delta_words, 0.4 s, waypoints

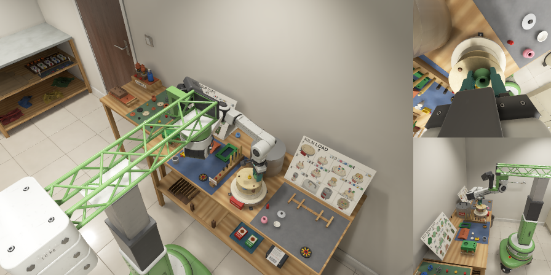R 233 1331 1009, 0 100 0, 31 0 -95, 37. Base. Camera 2305, -3 71 71, 100 4 0

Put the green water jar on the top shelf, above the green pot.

R down 6 cw 1 open 15 B500500500
